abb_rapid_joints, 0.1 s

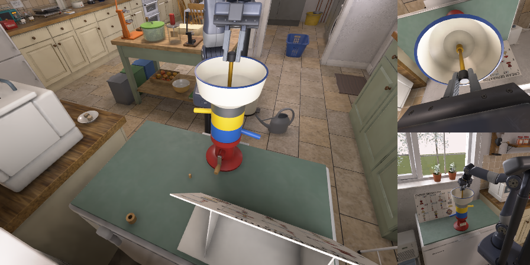R joints -15 6 79 -11 73 26, 484 76 443, 40 -8 -92, 17 98 -1, 23. Torso joints 580. Base. Camera 991 58 645, -71 -12 -69, -12 99 -5
MoveAbsJ [-15.3,6.4,79.0,-10.6,73.3,26.4], vmax, fine, tool0;
g_MoveTo 22.8;
Set_torso [580.0];
Set_base [0.0,0.0,0.0];

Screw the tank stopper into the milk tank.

MoveAbsJ [-15.3,6.3,80.8,-10.7,71.6,26.7], vmax, fine, tool0;
g_MoveTo 0.0;
